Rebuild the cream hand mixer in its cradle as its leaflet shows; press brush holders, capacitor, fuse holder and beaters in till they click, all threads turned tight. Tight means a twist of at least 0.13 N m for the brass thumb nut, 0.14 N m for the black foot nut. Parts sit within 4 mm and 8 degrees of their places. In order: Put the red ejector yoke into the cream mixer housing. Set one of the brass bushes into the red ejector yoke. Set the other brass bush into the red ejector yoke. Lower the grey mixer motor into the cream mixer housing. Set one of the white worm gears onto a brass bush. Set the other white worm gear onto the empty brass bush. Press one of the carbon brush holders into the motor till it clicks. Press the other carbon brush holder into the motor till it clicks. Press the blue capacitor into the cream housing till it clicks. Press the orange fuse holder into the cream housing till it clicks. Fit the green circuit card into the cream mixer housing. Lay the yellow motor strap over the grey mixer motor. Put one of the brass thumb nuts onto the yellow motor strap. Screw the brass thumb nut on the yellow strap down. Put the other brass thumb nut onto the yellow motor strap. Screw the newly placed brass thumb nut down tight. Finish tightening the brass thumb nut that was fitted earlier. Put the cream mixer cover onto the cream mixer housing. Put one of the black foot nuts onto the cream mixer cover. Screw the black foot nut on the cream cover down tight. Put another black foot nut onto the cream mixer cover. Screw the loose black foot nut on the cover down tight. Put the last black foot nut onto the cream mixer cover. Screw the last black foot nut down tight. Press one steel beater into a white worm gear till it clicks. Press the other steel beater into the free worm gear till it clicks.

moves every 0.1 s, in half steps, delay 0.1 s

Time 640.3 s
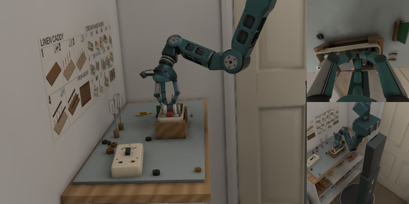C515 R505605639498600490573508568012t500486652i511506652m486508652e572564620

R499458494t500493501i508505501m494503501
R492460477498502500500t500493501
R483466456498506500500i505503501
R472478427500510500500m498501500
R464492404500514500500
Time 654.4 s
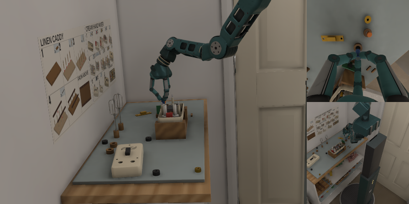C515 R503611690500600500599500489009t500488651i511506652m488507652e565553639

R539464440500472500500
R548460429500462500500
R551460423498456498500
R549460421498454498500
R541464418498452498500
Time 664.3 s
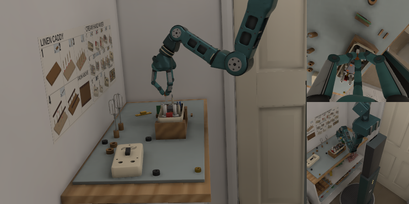C515 R506596649500600501599500488006t500488651i508505651m490506652e575565616

hold
hold
hold
R502520502498500504500
R504536502495500506500
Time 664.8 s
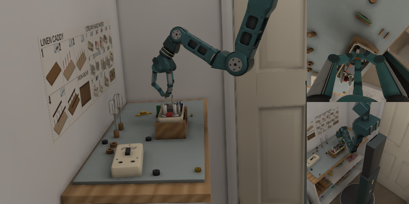C515 R506598650499600500599501488006t500488651i508505651m490506652e575566616

R502532502
R500516500
R500512500
R500512498
R500512500
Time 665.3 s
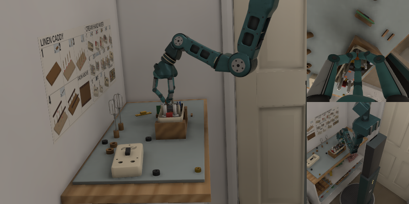C515 R506604650498600498599502488006t500488651i508505651m490506652e578566615

R500512500
R500512500
R500514500
R500520500
R500526500
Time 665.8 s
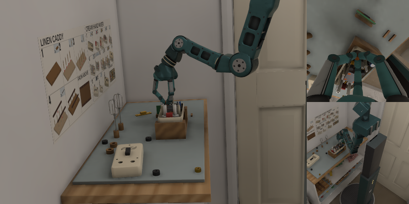C515 R506606650497600498599503488006t500488651i508505651m490506651e578567614

R502526498
hold
R500516500
R500506498
R500500498
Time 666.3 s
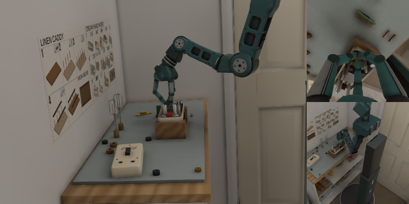C515 R506606650496600498599503488006t500488651i508505651m490506651e579567614

R500496498
hold
hold
R500498498t500519489i476486482m525486482
R500500500t500507497i491495495m509495495
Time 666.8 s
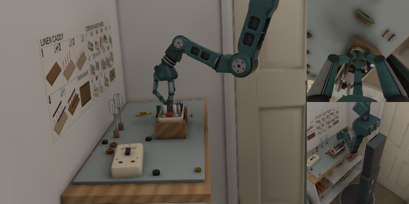C515 R506606650497600498599502488006t500488651i508505651m490506651e578567614

Rt500499500i501500500m499500500
R500496500t500499500
R500486500t500498499i501501499m499501499
R498474500t500498499i501501499m499501499
R500462500t500495500i505503500m496503500
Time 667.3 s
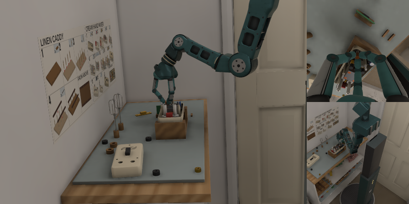C515 R506604650497600498599502488011t500485651i510506651m488507651e578567614

R502456502500496500500i507504501m495503501
R501458512502484500500
R497466524502472498500t500498501i504502501
R496480534503456494500
R497494542505444494500m499501500
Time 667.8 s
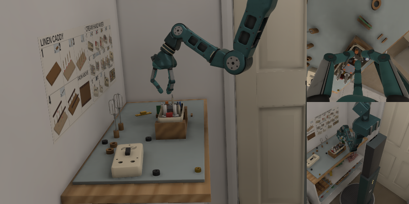C515 R506594653498600499600502503023t500480652i517510652m483510652e574565618

R498506540505438494500
R498512536503436494500
R499518532503438492500
R497522528503438492500
R497524526501438492500
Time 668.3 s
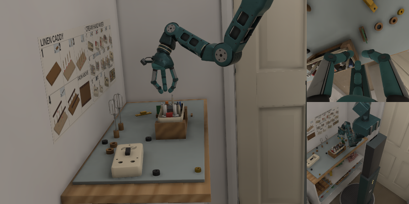C515 R506597663504600503582495557025t500479652i518510652m482510652e566558629

R497524524499438492500
R497528524499438492500
R499532524501438492500
R499536526501438492500
R497540526499442490500
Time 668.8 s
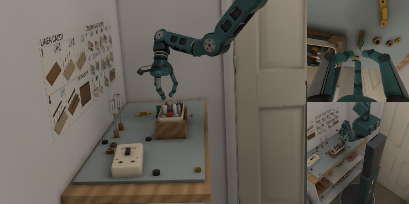C515 R505605670509599507537490593025t500479652i518510652m482510652e557549638

R498536518499460494500
R499530508498480498500
R502518502500492498500
hold
hold
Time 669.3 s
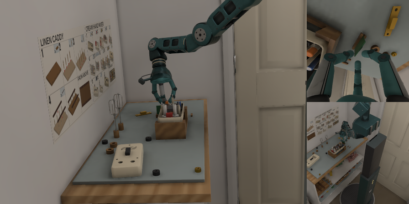C515 R505612673511599509511490599025t500479652i518510652m482510652e550539644

hold
R500516500t500503500i498499500m502499500
R500530500t500505500i496498500m504498500
R502524500t500505500i496497500
R500512502t500505500i495497500m504498500
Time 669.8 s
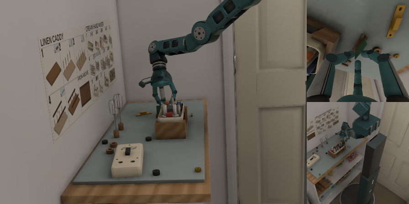C515 R505616673511599509511490599019t500483652i516509653m484509652e549538644

Rt500505500i495497500m504498500
Rt500505500i495497500m504498500
Rt500500499i499499499m504498500
Rt500499499m504498500
Rm504498500
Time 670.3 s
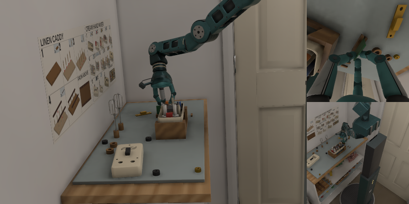C515 R505617673511599509511490599011t500486653i512507653m489506652e548537645

Rm504498500
Rm504498500
Rm504497500
Rt500505498i493496497m506496496
Rt500511495i485492492m512493491
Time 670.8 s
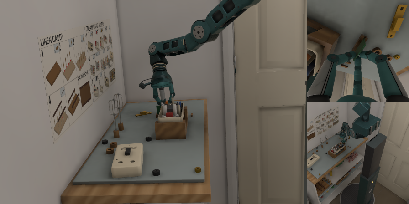C515 R505617673511599509511490599007t500485652i512507652m494503653e548537645

Rt500516492i480488487m517490486
R500498498i482490488m514492489
R500492498t500516492m515492489
R500486498
R500478500
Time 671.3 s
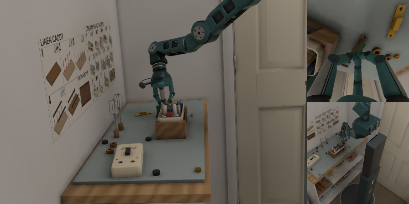C515 R505616673511599509512490599001t500487652i509505651m498501649e549538644

R500474502502498502500i482490488
R498482504510490505500
R496494504519478510500
R492496503530468517500
R492490503538462520500
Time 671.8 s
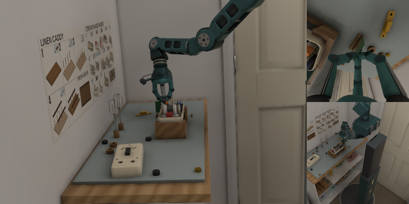C515 R504612675503598519501481598001t500487652i509505651m498501649e552544640

R496482498540458520500
R498476496540454520500
R503472492538452516500
R505470489537452512500
R508468485536450506500
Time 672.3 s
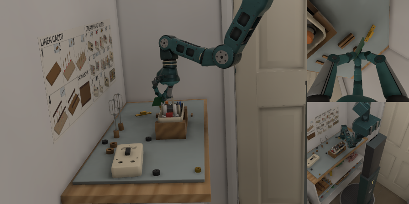C515 R503605674472584547470446578001t500487652i509505651m498501649e565559625

R508468485534448502500
R508468483532446497500
R510470483531446493500
R510472483530446487500
R506474485528446485500
